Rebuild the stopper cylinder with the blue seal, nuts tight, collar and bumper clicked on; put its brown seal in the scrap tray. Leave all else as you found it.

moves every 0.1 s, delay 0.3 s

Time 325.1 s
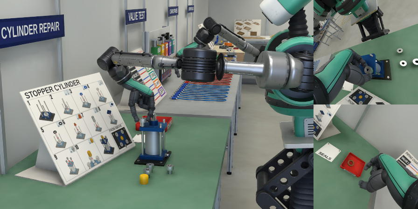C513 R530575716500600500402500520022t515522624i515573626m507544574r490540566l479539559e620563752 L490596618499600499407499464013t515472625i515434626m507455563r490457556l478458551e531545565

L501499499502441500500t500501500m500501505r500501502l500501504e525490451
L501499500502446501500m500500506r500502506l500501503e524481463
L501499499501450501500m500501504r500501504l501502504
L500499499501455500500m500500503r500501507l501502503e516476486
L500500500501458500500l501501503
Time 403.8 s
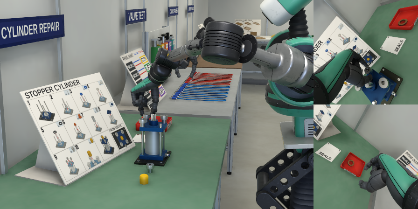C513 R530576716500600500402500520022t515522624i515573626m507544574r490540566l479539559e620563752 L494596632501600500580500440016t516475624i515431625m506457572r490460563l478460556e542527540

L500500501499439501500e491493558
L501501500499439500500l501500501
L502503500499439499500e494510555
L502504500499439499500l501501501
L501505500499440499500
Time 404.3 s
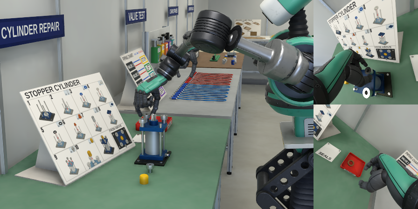C513 R530575716500600500402500520022t515522624i515573626m507544574r490540566l479539559e620563752 L493595632500600501592500538016t516475624i515431625m506457574r490460566l478460559e537522562

L502504500499457499500
L502502500499482499500
hold
hold
Lt500499500i500501500
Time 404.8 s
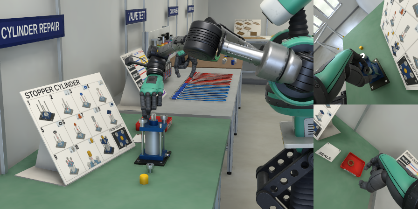C513 R530576716500600500402500520022t515522624i515573626m507544574r490540566l479539559e620563752 L494597632500600500515500599016t516475624i515431625m506457574r490460566l479461560e535531584

L500500500500502500500t499496500i500505500
L500500501500507500500
L499499500500515500500t500496500i500506500e501492493
L499499499500533500500t500496500i500501500
L499499499500550500500t500501500i500503499e503480467
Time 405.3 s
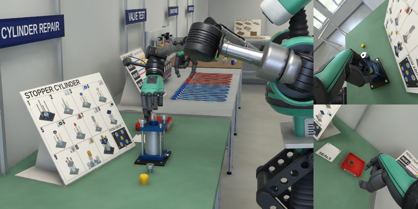C513 R530575716500600500402500520022t515522624i515573626m507544574r490540566l479539559e620563752 L494598632500600500513500599014t515474624i515432626m506457574r490460566l479461560e535531585

L500499499500558500500t500494499i501508498r500499499l500500499
L500499499500560500500t500487496i502515495m500500497r500500497l500500497
L500499500500561500500t501482494i503518494e507494446
L499499500500561500500m500500497r500500497l501500497
L500499500501560500500t500483495m500500497r500500497l501499497e511506446
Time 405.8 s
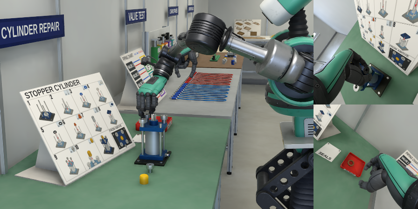C513 R530576716500600500402500520022t515522624i515573626m507544574r490540566l479539559e620563752 L493598632500600500573500569011t516472625i515435626m506457574r490460566l479461560e536524572

L500499500501559500500m500500497r500500497
L500499500501552500500m500500497r500500497l500500498
L500499500501544500500i503518494m500500497r500500497l500500498e507513474
L500498500501541500500
L500498500501540500500m500500497r500499498l500499498
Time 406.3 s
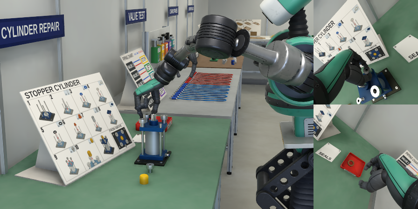C513 R530575716500600500402500520022t515522624i515573626m507544574r490540566l479539559e620563752 L493598632501600499594499465009t516470624i515436625m506457569r490460561l479460555e540526545

Re501500500 L500498500501539499500e495529493
L500499500501539499500e492536500
L500499500501543499500m500499498r500499499l500499499
L500499500500548500500
L501499501500552500500
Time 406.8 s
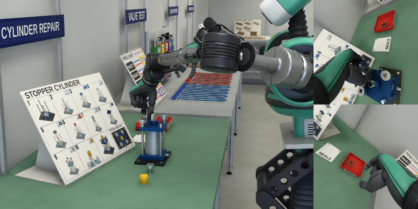C513 R530576716500600500402500520022t515522624i515573626m507544574r490540566l479539559e620563752 L493598633500600499549499413009t516470624i515436625m507456565r490460558l479460552e541536537

L501499501500556500500t499484495m500499499r499499499e483511547
L501499501500560500500
L501499501500561500500
L501499501500561500500r500498499e495498572
L501499501499561501500
